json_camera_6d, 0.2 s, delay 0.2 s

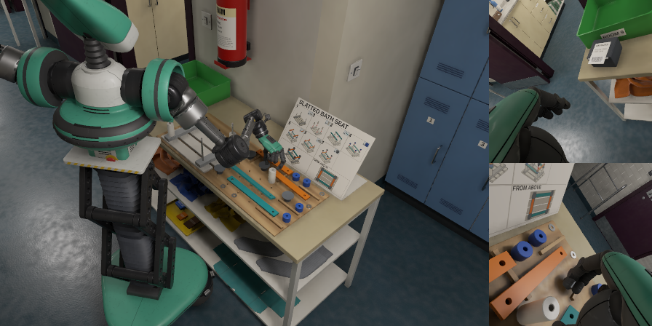R 124 5 1711, -5 88 47, 86 28 -44, 43, tips 15 18 124, 24 75 125, 6 76 125, -10 40 66, -21 39 60. L -768 -309 1719, -1 77 64, -17 63 -76, 96, tips 15 12 123, 21 -106 124, 4 -106 125, -13 -107 122, -28 -104 102. Base. Camera 1220, 2 -76 -65
{"right": {"position": [0.124, 0.005, 1.711], "rotation": [0.515, -0.383, 0.767, 0.856, 0.279, -0.435], "gripper": 0.043, "thumb": [0.015, 0.018, 0.124], "index": [0.024, 0.075, 0.125], "middle": [0.006, 0.076, 0.125], "ring": [-0.010, 0.040, 0.066], "little": [-0.021, 0.039, 0.060]}, "left": {"position": [-0.768, -0.309, 1.719], "rotation": [0.985, 0.121, -0.122, -0.171, 0.632, -0.756], "gripper": 0.096, "thumb": [0.015, 0.012, 0.123], "index": [0.021, -0.106, 0.124], "middle": [0.004, -0.106, 0.125], "ring": [-0.013, -0.107, 0.122], "little": [-0.028, -0.104, 0.102]}, "base": [0.000, 0.000, 0.000]}

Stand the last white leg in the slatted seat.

{"right": {"position": [0.123, 0.009, 1.713], "rotation": [0.672, -0.452, 0.586, 0.740, 0.435, -0.514], "gripper": 0.043, "thumb": [0.015, 0.018, 0.124], "index": [0.024, 0.075, 0.125], "middle": [0.006, 0.076, 0.125], "ring": [-0.010, 0.040, 0.066], "little": [-0.020, 0.039, 0.060]}, "left": {"position": [-0.768, -0.309, 1.719], "rotation": [0.985, 0.121, -0.122, -0.171, 0.632, -0.756], "gripper": 0.096, "thumb": [0.015, 0.012, 0.123], "index": [0.021, -0.106, 0.124], "middle": [0.004, -0.106, 0.125], "ring": [-0.013, -0.107, 0.122], "little": [-0.028, -0.104, 0.102]}, "base": [0.000, 0.000, 0.000]}
